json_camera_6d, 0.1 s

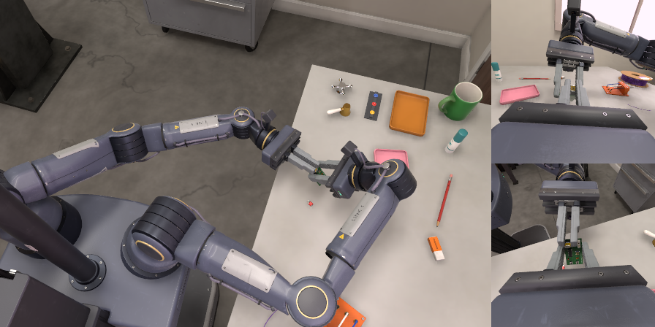R 185 20 1054, -60 -7 80, 55 -76 35, 34. L 168 7 1035, 79 52 -33, -62 68 -39, 10. Camera 1055, -1 -49 -87
{"right": {"position": [0.185, 0.020, 1.054], "rotation": [-0.580, -0.652, -0.489, 0.552, -0.755, 0.353], "gripper": 0.034}, "left": {"position": [0.168, 0.007, 1.035], "rotation": [-0.022, -0.516, -0.857, -0.618, 0.681, -0.394], "gripper": 0.010}}

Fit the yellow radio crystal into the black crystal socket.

{"right": {"position": [0.186, 0.019, 1.052], "rotation": [-0.579, -0.652, -0.490, 0.552, -0.755, 0.353], "gripper": 0.000}, "left": {"position": [0.170, 0.007, 1.033], "rotation": [-0.019, -0.514, -0.858, -0.618, 0.681, -0.394], "gripper": 0.005}}
